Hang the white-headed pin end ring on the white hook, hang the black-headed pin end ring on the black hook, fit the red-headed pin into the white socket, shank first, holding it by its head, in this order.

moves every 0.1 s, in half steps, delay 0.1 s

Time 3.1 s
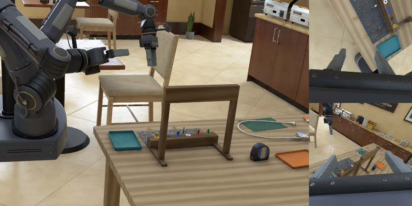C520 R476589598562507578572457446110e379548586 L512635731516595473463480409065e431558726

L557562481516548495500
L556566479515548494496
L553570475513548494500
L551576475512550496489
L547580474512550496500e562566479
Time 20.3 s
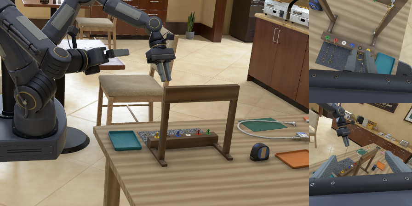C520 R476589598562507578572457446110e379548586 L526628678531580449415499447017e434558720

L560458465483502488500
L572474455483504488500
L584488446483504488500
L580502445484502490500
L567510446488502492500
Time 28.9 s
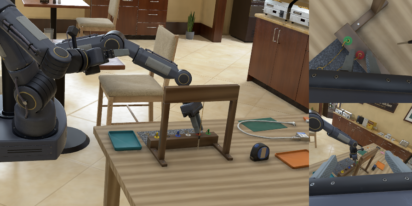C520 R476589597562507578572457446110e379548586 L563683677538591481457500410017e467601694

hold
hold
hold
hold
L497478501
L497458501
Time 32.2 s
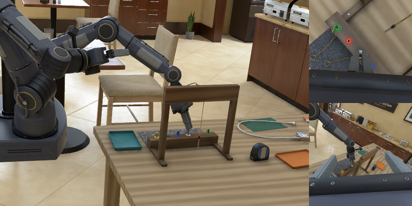C520 R476589597562507578572457446110e379548586 L552679674538591482457500410006e462587692

L497510501
L497508501
L497508501
L497510501
hold
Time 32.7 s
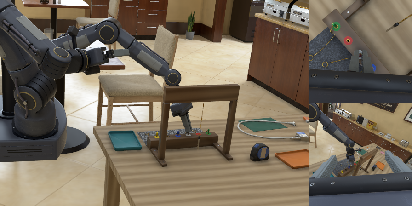C520 R476589597562507578572457446110e379548586 L552682674538591481457500410006e462588692

L497502501
hold
hold
L497500501500500500520
hold
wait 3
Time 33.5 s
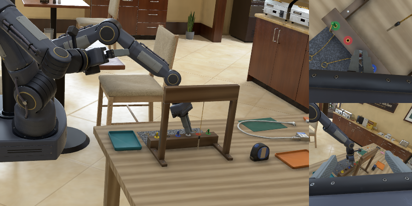C520 R476589597562507578572457446110e379548586 L551683674538591482457500410018e462589692

hold
L497496501
hold
L497494501
L497478501
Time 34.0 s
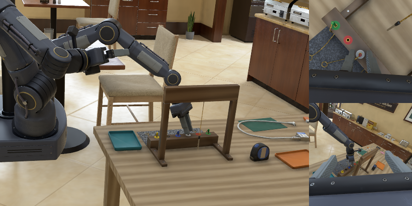C520 R476589597562507578572457446110e379548586 L551683674538591482457500410026e462588692

L496458505
L491442520
L486436535
L482436547
L482442549
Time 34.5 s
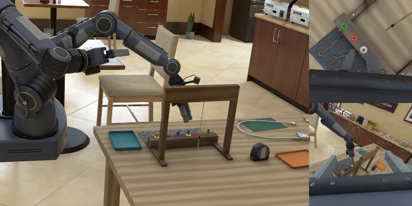C520 R476589597562507578572457446110e379548586 L549668680538590482456500410026e457579696

L484456541
L489470528
L493484515
hold
hold
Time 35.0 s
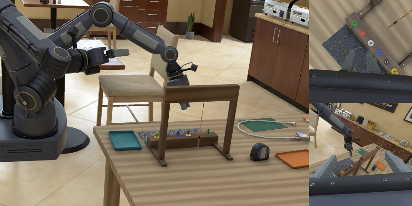C520 R476589597562507578572457446110e379548586 L547662687538591481456500410026e454574700

hold
hold
hold
hold
hold
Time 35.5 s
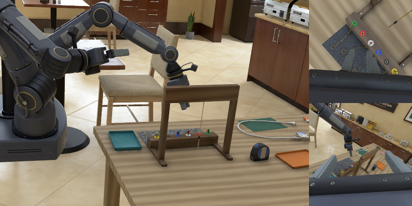C520 R476589597562507578572457446110e379548586 L547662687538591482457500410026e454574700

hold
hold
hold
hold
hold
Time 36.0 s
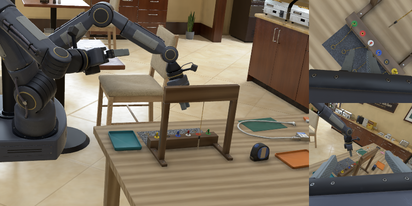C520 R476589597562507578572457446110e379548586 L547662687538591482457500410026e454574700

done
